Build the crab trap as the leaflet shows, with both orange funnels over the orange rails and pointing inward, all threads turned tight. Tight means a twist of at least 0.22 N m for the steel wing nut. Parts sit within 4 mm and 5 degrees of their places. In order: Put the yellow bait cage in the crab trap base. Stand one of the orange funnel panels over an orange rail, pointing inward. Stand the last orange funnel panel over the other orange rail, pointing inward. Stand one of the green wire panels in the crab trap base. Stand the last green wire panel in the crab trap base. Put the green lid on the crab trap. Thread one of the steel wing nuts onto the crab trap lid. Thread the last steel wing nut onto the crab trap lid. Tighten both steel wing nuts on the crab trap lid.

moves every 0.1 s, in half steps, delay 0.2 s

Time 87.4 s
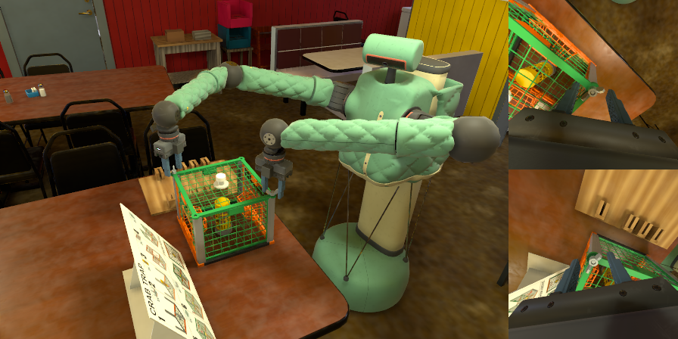C531 R429671525500600500541500591050e476618644 L516671492500600500586500449050e633595448

R501498502500390500500 L501496502499390498500
R501496502500394500460 L501494502499394498460
R501498502500428500460 L501496502500428500460
R503498501500470500460 L503496501500470500460
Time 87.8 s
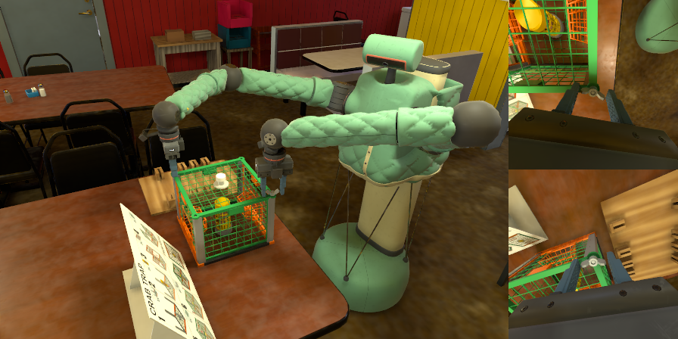C531 R429671525500600500460500592050e475621644 L516671493500600500596500529050e633587453

R500498504501494502471 L504498500500494500477
L503498503
hold
hold
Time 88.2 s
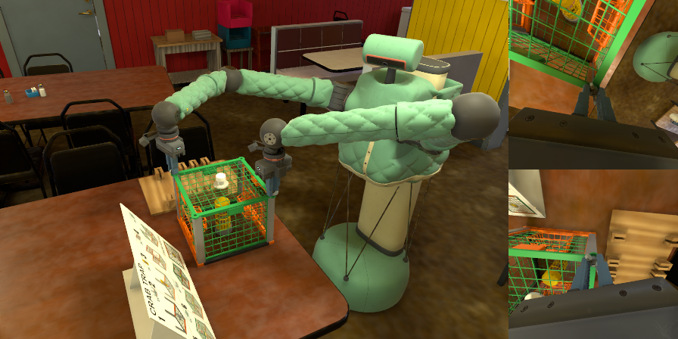C531 R429671525500600500432500573014e475623644 L515671492500600500581500559014e633584455

hold
hold
hold
R503496503500504500500e502506480 L503498503500504500500
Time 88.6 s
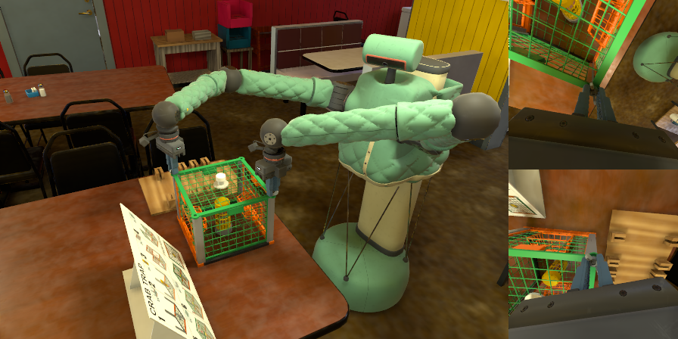C531 R429671525500600500432500573014e475622644 L515671492500600500581500559014e633584455

R503496503500538500500e504500479 L503498503500538500500
R503496503500580500500 L503498503500582500500e483536486
R503496501500604500500 L503498503500606500500
R503496501500610500500 L503498503500612500500
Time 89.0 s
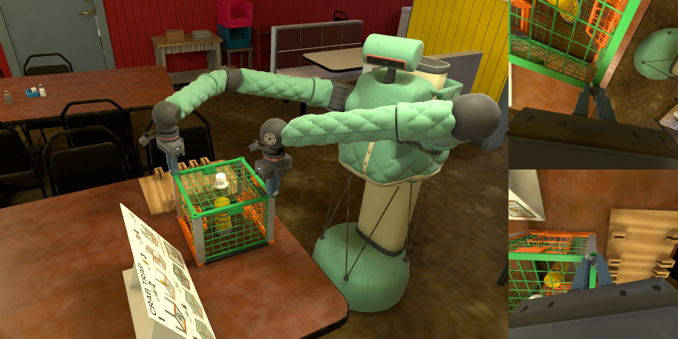C531 R429671525500600500441500581014e475621644 L515671492500600500587500550014e633585454

R503496501500608500500 L503498503500612500500e483546481
R503496501500610500500 L503498503500612500500
R503496501500608500500e506498478 L504498505500610500500
R502496499498608501500 L503498503500612500500
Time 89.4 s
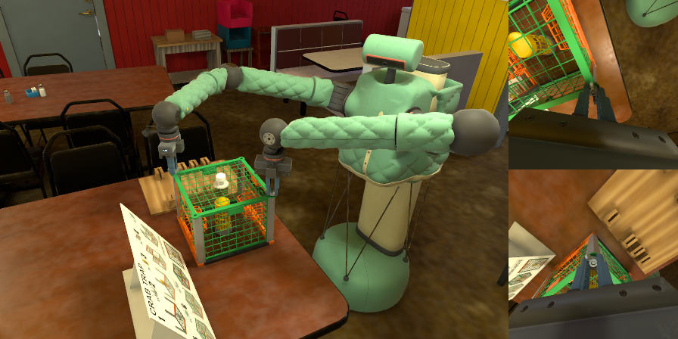C531 R429671525500600500518500598014e476619644 L515671492500600500596500471014e633593450

R502496499498608501500 L505498502500612500500e484540487
R502496499500608500500 L505498502502612499500
R502496499500610500500e507494475 L505498502502612499500e485536491
R502496499498610501500 L505498502500612500500
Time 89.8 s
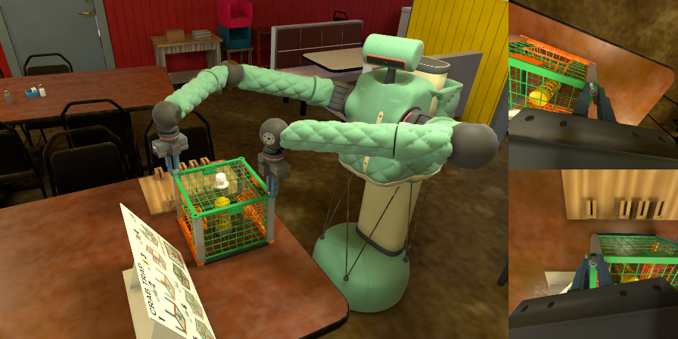C531 R429671525500600500584500554014e476616644 L515671493500600500544500410014e633600446

R500496500498610501500 L504498500500612500500
R500496500500610500500 L504498500499612498500e483536492
R499496498500610500500 L504498500499612498500
R499496498501610502500e508490473 L504496500499614498500e485534496
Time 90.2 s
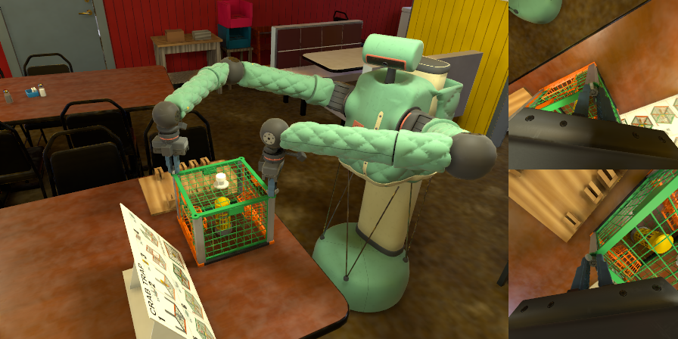C531 R429671525500600500597500475014e478613643 L515671493499600500464500407014e633606444

R497496499499612503500 L504496500499614498500
R497496499499608503500 L504496498500610500500e485528496
R498496501501610502500 L504496498500612500500
R498496501501610502500 L504496498500612500500
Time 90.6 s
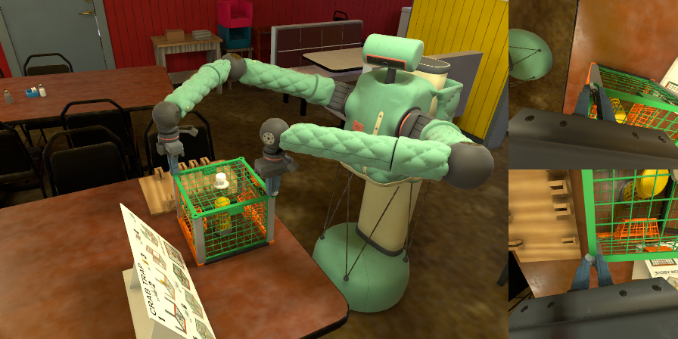C531 R430671525501600500547500412014e479608642 L515671493500600500407500464014e632612442

R496496502501610502500e510490472 L504496498500612500500e486528497
R497496503501608502500 L504496498498610501500
R497496503501610502500 L502496499498612501500
R497494503500608500500 L502496499499610498500e487522499
